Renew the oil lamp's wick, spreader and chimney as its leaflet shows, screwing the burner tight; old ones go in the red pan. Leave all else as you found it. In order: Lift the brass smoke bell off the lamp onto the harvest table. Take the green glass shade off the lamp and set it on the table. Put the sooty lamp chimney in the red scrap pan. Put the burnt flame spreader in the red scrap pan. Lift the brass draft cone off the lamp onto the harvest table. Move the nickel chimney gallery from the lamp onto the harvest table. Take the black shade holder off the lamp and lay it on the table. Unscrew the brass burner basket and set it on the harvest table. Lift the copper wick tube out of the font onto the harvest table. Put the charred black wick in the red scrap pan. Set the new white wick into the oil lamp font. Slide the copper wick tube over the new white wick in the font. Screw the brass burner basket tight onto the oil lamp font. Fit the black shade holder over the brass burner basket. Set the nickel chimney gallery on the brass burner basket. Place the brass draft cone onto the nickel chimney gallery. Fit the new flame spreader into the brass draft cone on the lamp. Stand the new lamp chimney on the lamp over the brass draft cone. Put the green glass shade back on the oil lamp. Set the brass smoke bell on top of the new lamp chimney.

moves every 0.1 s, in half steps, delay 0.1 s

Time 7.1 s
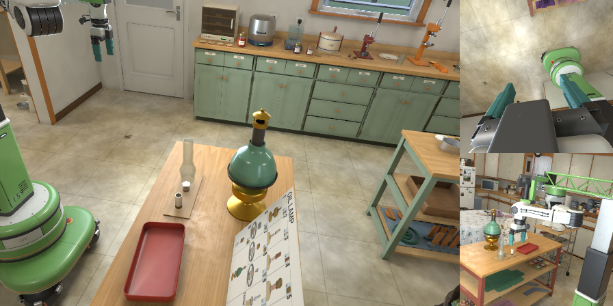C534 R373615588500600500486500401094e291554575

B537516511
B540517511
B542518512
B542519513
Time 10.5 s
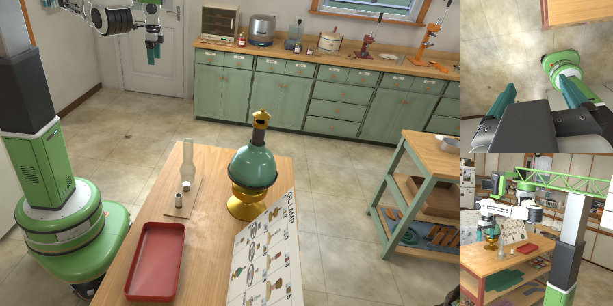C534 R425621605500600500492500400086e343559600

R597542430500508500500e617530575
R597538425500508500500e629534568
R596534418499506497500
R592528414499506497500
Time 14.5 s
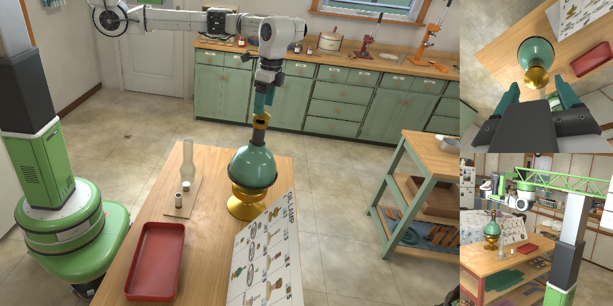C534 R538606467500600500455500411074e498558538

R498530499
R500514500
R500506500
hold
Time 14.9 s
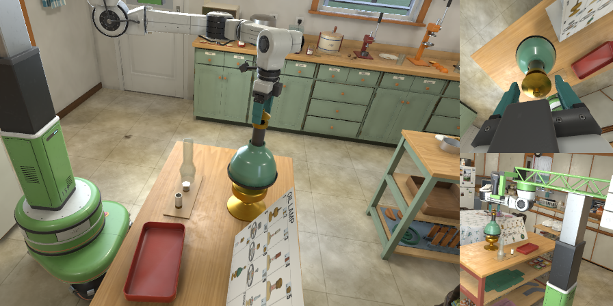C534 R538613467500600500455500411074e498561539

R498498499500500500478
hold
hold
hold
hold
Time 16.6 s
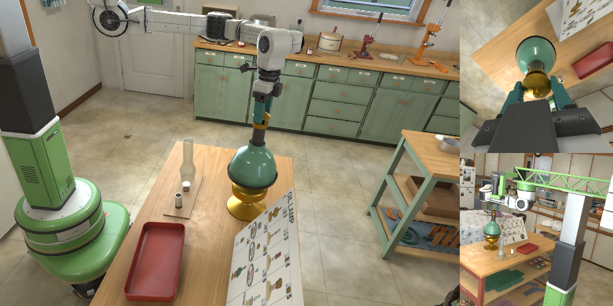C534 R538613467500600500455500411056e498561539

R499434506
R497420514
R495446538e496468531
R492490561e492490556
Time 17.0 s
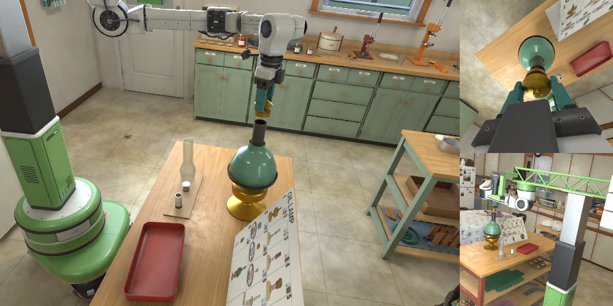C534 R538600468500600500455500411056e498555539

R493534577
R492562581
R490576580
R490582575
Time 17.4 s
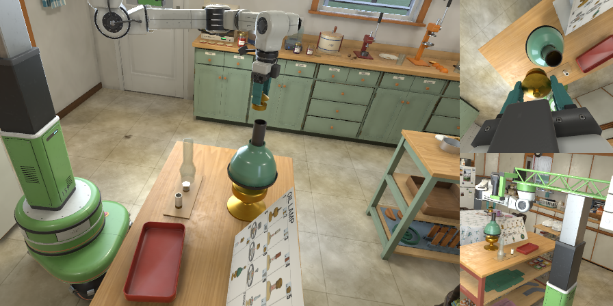C534 R536605483500600500455500411056e495558554

R492584572e475544564
R492586570e474540558
R491586569
R492588567
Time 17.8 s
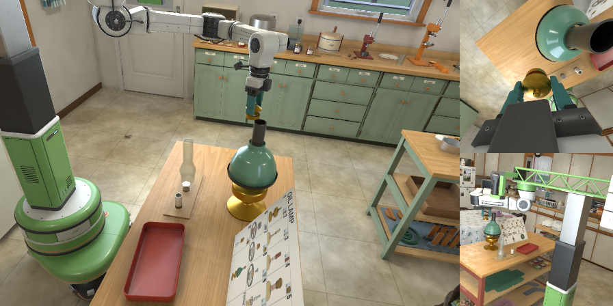C534 R534626501500600500455500411056e488571572

R492586565
R492588565
R493590564e466542537
R494592562e466540532
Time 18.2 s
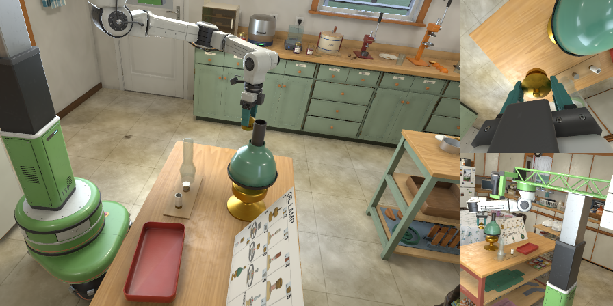C534 R532646515500600500455500411056e481582581

R493592559e464546527
R491594558e464548523
R493596555e467544517
R494598553e471544510
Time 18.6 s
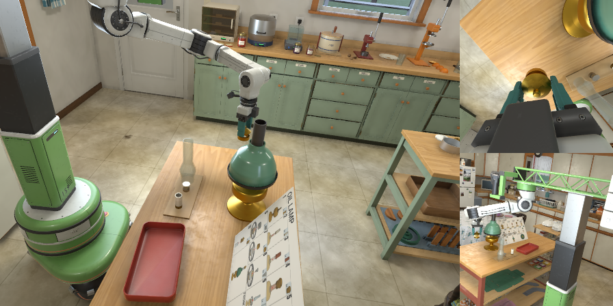C534 R531664526500600500455500411056e475589585

R494598548e474546503
R495600542e478548496
R498598532e482548487
R497590523e487544480
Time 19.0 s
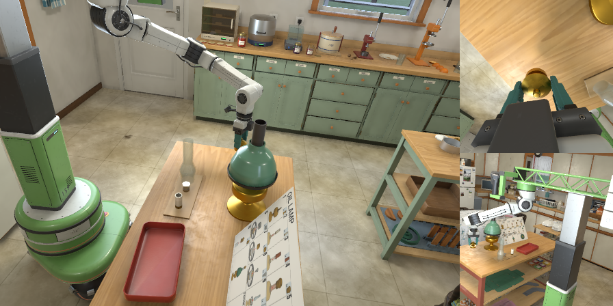C534 R530686537500600500455499411056e469600585

R497568514e492532480
R497544505
R499520502
hold
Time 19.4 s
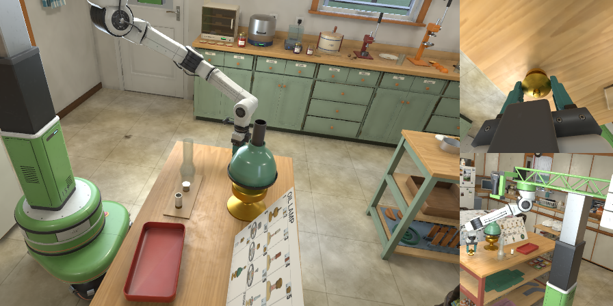C534 R530701540500600500455500411056e467607581

hold
hold
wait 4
R500500500
R501504498
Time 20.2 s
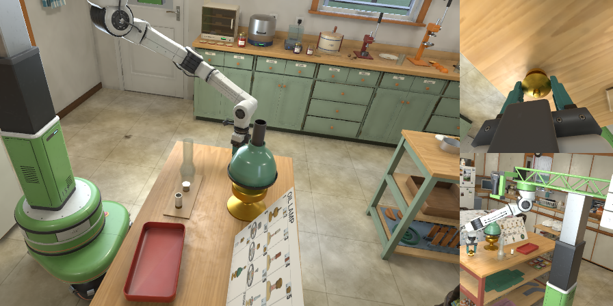C534 R530702540500600500455500411056e467607581

R501512498
R500516500
R498514499500498500500
R498508499500498500518
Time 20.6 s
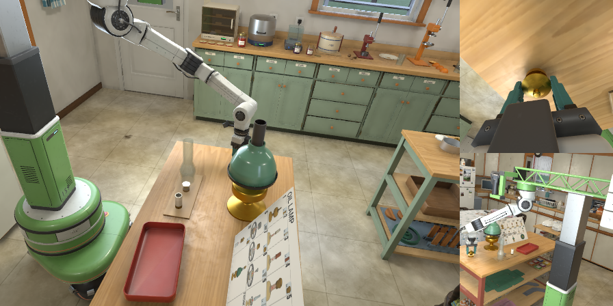C534 R530705540500600500455500411056e467609580

R500504500
hold
hold
hold
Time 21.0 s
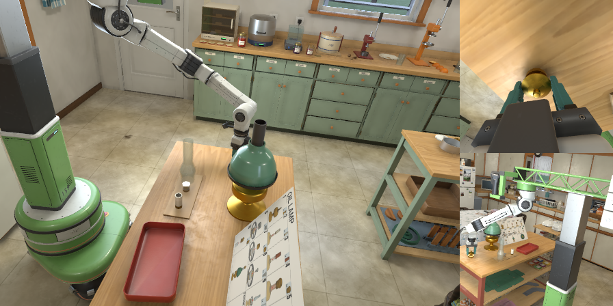C534 R530706540500600500456500410060e467609579

hold
hold
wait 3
R498484499
R500464500500500500506
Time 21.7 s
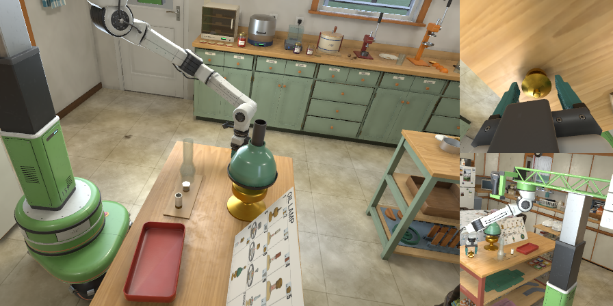C534 R530706540500600500456500410074e467609580

R500436500
R500414496501498498500e502456537
R498404481500492487500e497452543
R494406462498486477500e488460543
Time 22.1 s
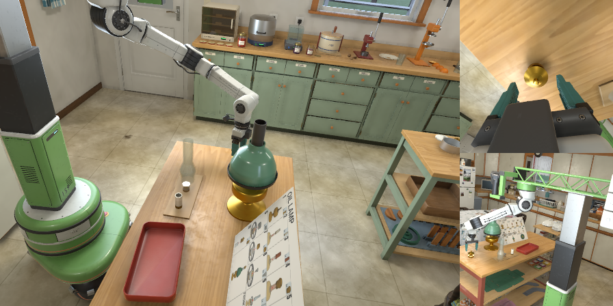C534 R530693540501600500456500410080e467603585

R491412446496482471500e489470532
R492416440497482470500
R490416435497482470500
R489418432497482470500
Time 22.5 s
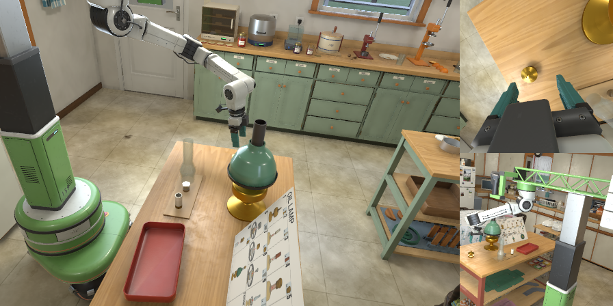C534 R528674530521598500468507405080e465596592

R488420429499482470500
R488422429499480470500
R486424429497480470500e536492464
R485426426497482470500e544492452
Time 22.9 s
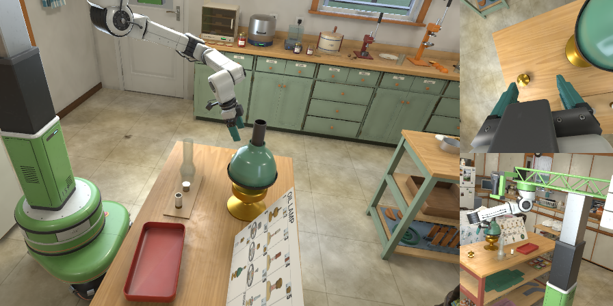C534 R526656515543590503484511402080e469594589

R484430423497482470500e549498437
R483434421497482470500e551502423
R481438417499482470500e553502406
R481444412500482469500e553502392
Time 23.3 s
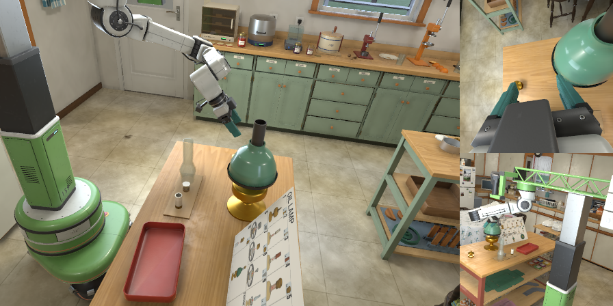C534 R522641498561579508500511401080e479594576

R480452410498482468500e548502381
R478460409497482470500e555462369
R481468412498482472500e565394354
R487474418499484475500e554360341
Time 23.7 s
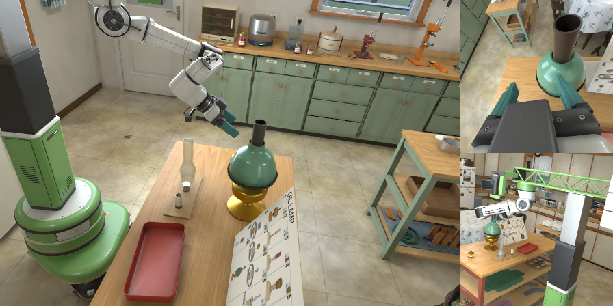C534 R518631479576563516515507401080e490591551

R503480430498486477500e524394360
R524492443498486477500e504452397
R536504464498488481500e497480434
R536510486499492488500e496484462
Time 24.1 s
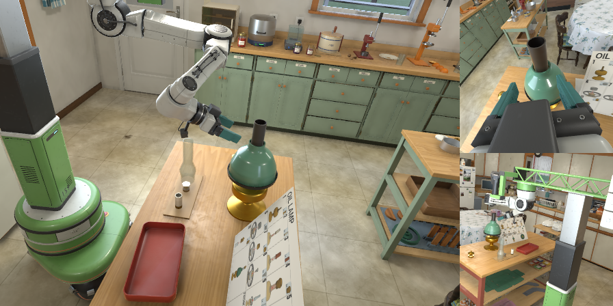C534 R519627464584548525528502404080e497570522

R526508502499496493500e499482484
hold
hold
R500498500500500500500
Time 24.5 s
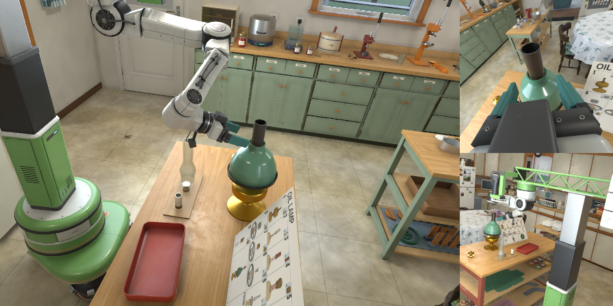C534 R524628462586542528532500405080e497567517

hold
R504500502
R509504504e500494500
R519508507e501484498
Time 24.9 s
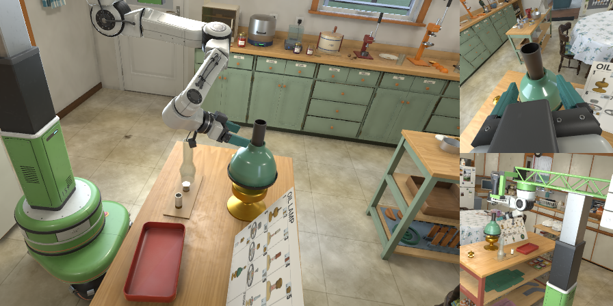C534 R525628462586542528531500405080e497567517

R530514511e500486500
R538518514e502494510
R541520516e502502514
R542520514500500500500
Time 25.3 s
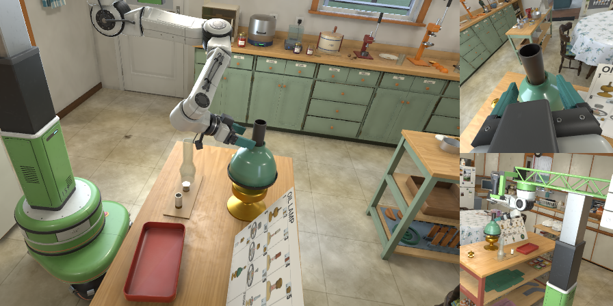C534 R531631464586542529532500405080e497565518

R542518514
R535516511
R522512509
R512506504
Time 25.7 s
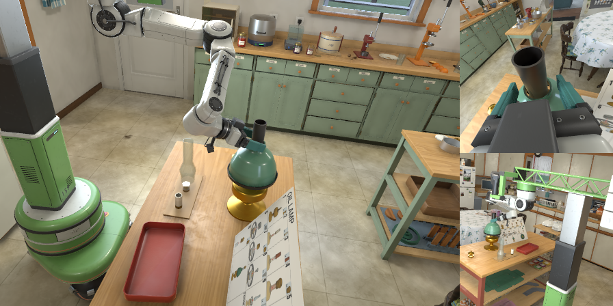C534 R540635467586542529532500405080e497567521

R505502503
hold
hold
R498498499500500500471
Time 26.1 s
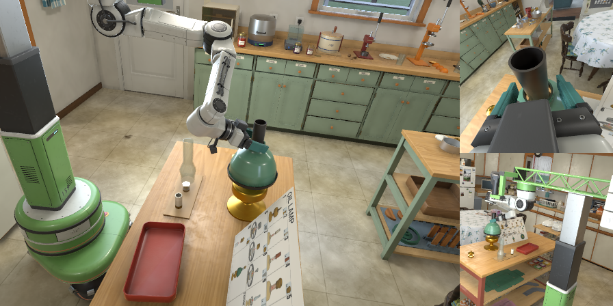C534 R541636468586542529532500405080e497567522

hold
hold
R500500500
hold
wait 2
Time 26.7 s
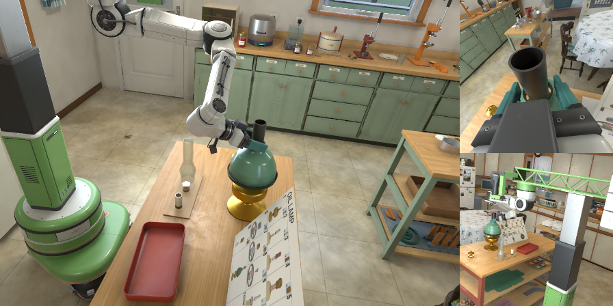C534 R541636468586542529532500405064e497567521

hold
hold
hold
R500500500500500500490
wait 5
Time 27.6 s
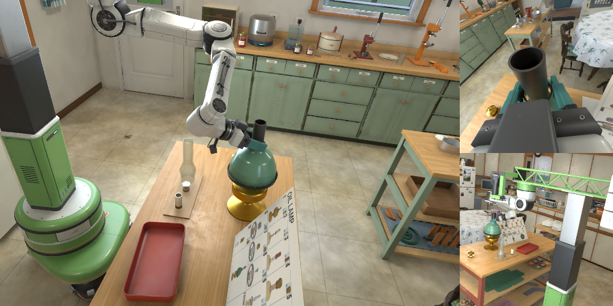C534 R541636468586542529532500405058e497567521

hold
R498482499
R498464499e503470504
R500440500e505456509
R500426500e504452511
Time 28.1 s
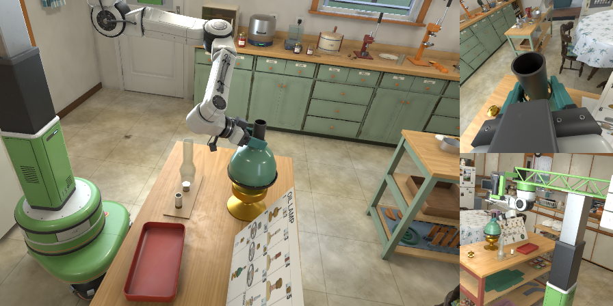C534 R541633468586543529532500405057e498565522

R500416500e501448512
R500412500e499446511
R500404500e497440516
R502392501e494434517
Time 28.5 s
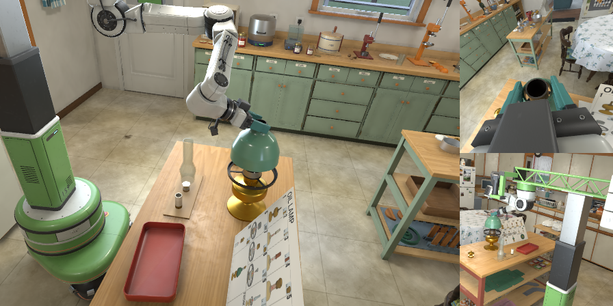C534 R541617468586543529532500405057e498554525

R499388502e490430515
R500388500e488432516
R500388500e485434517
R500388500e482436514
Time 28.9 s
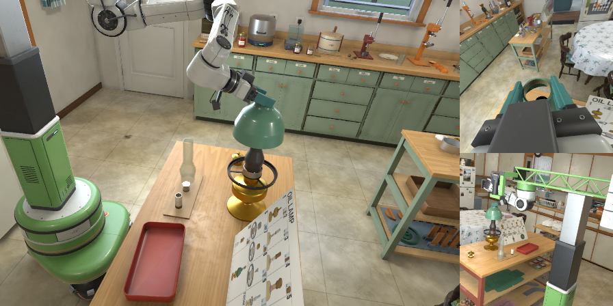C534 R541593468586543529532500405057e496539529

R503388499501502498500e480436514
R507390504501504498500e478438523
R517394511499504497500e477444529
R530406517499504497500e480456532
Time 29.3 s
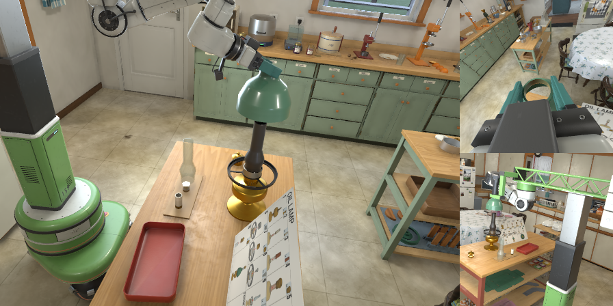C534 R542570468586543527530500405057e491525533

R548450526501506498500e489482535
R564498534e507522541
R568542538500504500500e519556543
R564566538500504500500e518560540
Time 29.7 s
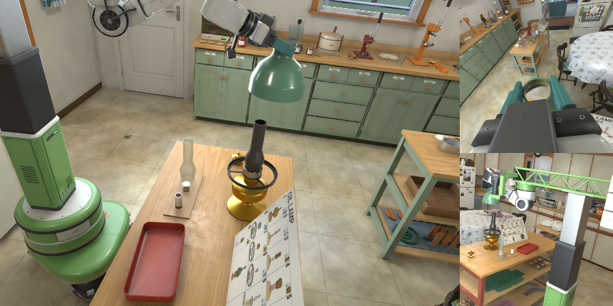C534 R552559473587542524527500404057e490522540

R555580543500506500500e512552539
R547584545500506500500e508550542
R537586552500506500500e505550545
R529588554e500550549
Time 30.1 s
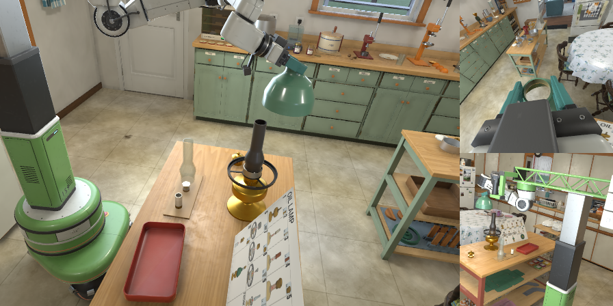C534 R565575482588542521523500403057e493534549

R519586561500504500500e496542549
R510584565500506500500e491540554
R500584567e487540558
R491584567500504500500e486544556
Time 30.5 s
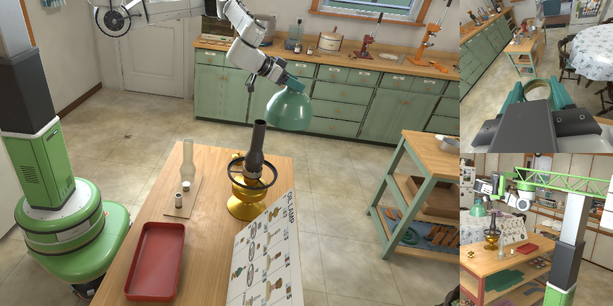C534 R570594495589542518519500402057e492544560

R491586560500504500500e483542552
R490592553502506501500e487550540
R490598544
R491598536499504502500e490554524
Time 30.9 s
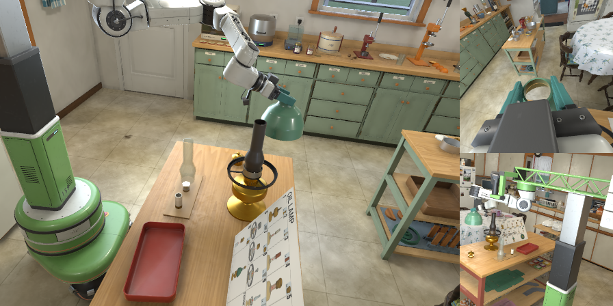C534 R568614508590542514516500401057e489554571

R495602529499506502500e491556513
R495604524e492564507
R493606519500504500500e492566503
R496606513500506500500e491570496
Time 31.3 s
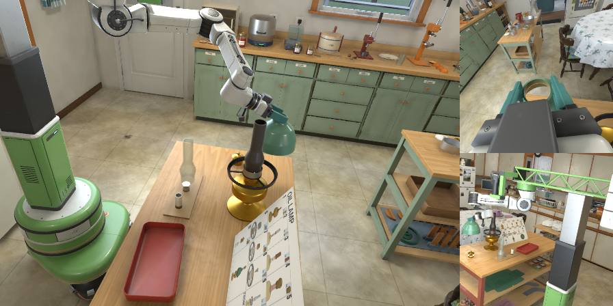C534 R567636515590542511513500401057e487568575

R496606512e492568489
R496606507500504500500e494566481
R496600503500506500500
R496590503
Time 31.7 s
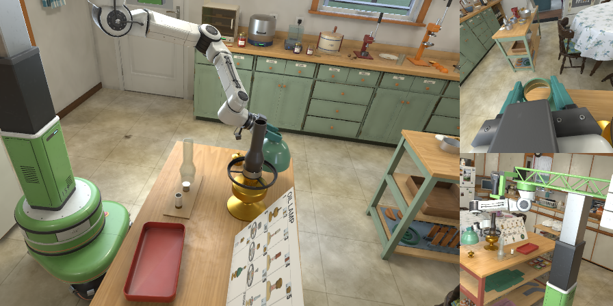C534 R567660518591542508509499400057e485583572

R497566501501502503500e494544481
R498542499e499524484
R500516500500502500500e499510493
hold
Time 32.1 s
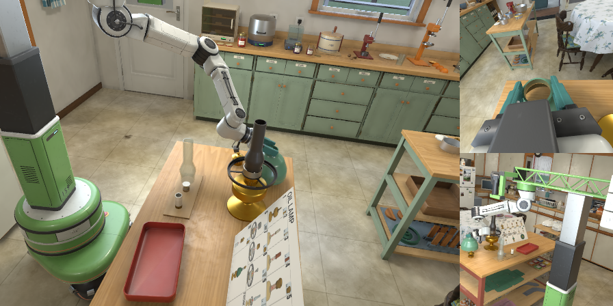C534 R567675518590542506507500400057e483593569

R499496502
hold
R500498500
R498500499
R498504499
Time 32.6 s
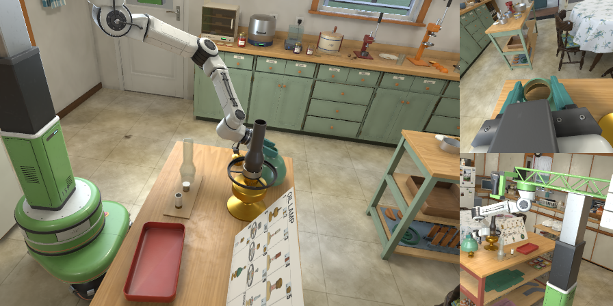C534 R566676518590542505506500400057e483594569

R498510499
R500514500
R500512500
R498508499500500500522
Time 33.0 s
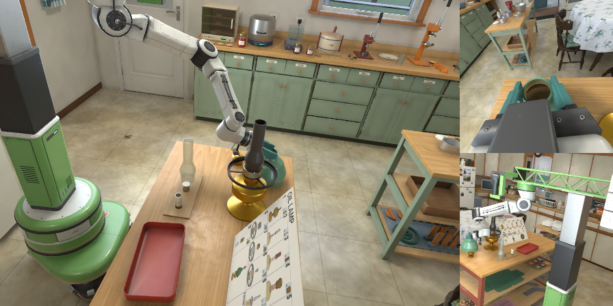C534 R566679518590542505506500400057e482596568

R498504499
hold
hold
hold
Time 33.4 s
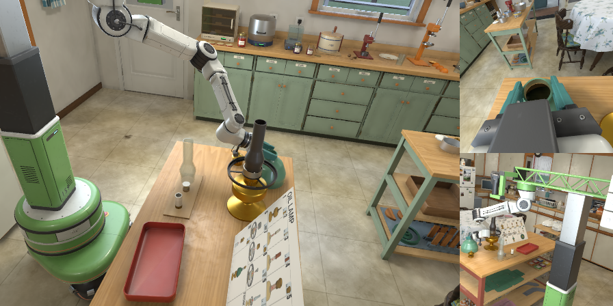C534 R566680518591542505506500400057e482597567

hold
hold
hold
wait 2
R485492499
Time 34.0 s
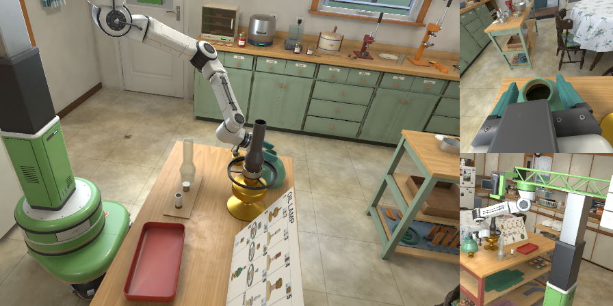C534 R566680518590542505506500400079e482597567

R465482498500500500482e497488519
R439470497e494482530
R416462494e487480540
R404454495e483482543
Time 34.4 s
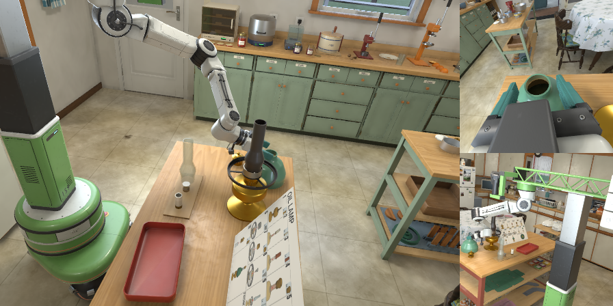C534 R559677517590542505506500400079e481595571

R402452494e483484539
R401454493502502505500e488476534
R400454491505506513500e494464530
R402450485506510523500e501450525
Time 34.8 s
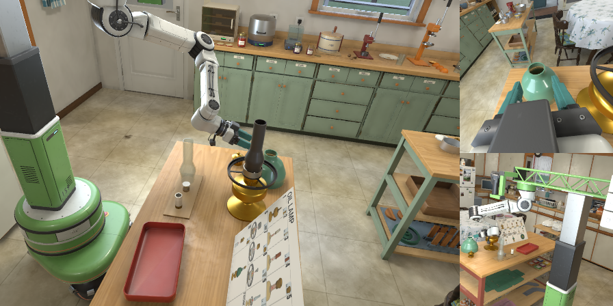C534 R538667516590544505505500400061e478590580

R409444477507512530500e508438520
R423434467507514535500e518424504
R438424458507514535500e525416490
R463418448507514535500e528412478
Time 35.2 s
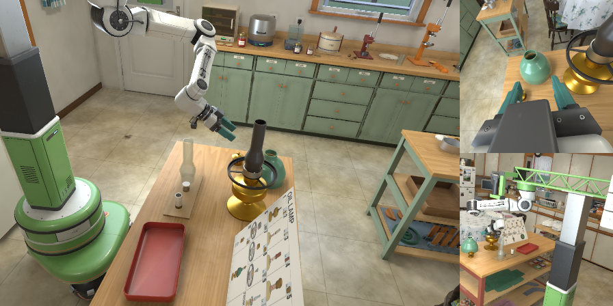C534 R519655512579562500496505400061e479577584

R484416441507514535500e528412469
R508416435507514535500e527412458
R522418433506514537500e522416460
R534422432506514537500
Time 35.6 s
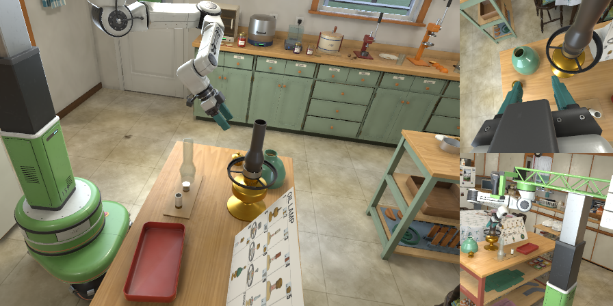C534 R514637500561579497484509402061e485558578

R544424433506516537500
R549428433505516536500
R551428433506514534500
R551434433506514534500
